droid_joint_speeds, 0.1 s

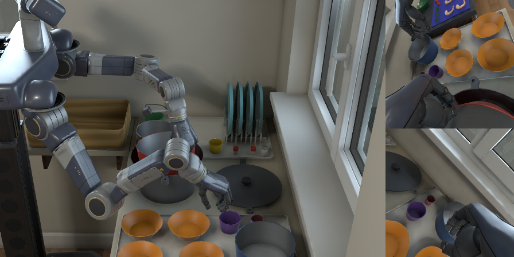R joints 38 50 -15 81 32 -95 -22, 572 -381 192, 0 0 -100, 99 17 0, 18, tips 15 30 124, 21 63 126, 4 63 125, -12 64 122, -28 66 109. L joints -3 84 -77 69 76 -79 5, 481 -119 190, -8 27 -96, -42 86 28, 0, tips 14 -40 124, 23 -50 125, 6 -52 124, -10 -43 56, -22 -42 51. Torso joints 585. Base. Camera 402 -1628 1206, 7 85 -51, 100 -8 1

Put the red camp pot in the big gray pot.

[0.00, -0.01, 0.00, 0.01, 0.00, 0.01, 0.00, 0.81, 0.000, 0.000, 0.000, 0.000, 0.000, 0.000, 0.000, 0.000, 0.000, 0.000, 0.000, 0.000, 0.000, 0.000, 0.000, 0.27, -0.32, -0.04, 0.33, -0.23, 0.37, 0.06, 1.00, 0.000, 0.000, 0.000, 0.000, 0.000, 0.000, 0.000, 0.000, 0.000, 0.000, 0.000, 0.000, 0.000, 0.000, 0.000, 0.004, 0.000, 0.000, 0.00]
